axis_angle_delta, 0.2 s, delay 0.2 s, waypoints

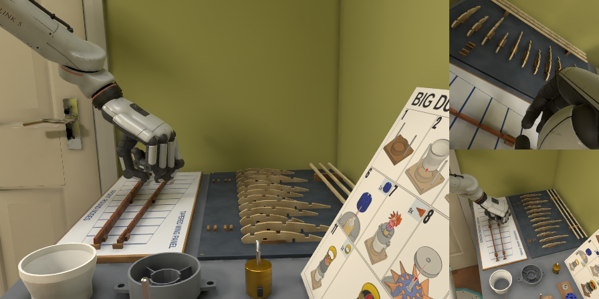R 501 239 48, -5 6 -100, 95 -29 -7, 2, tips 24 49 155, 26 84 157, 9 62 105, -14 58 93, -30 55 84. Base. Camera 535 -631 288, 15 97 -19, 99 -16 -3

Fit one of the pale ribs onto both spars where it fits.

position: 0.0 0.0 0.7; rotation: -0.07 1.00 0.05 0.2; gripper: 0.3; thumb: 0.0 0.0 0.0; index: 0.0 0.0 0.1; middle: 0.0 0.0 0.1; ring: 0.0 0.0 0.0; little: 0.0 0.0 0.0
base: 0.0 0.0 0.0
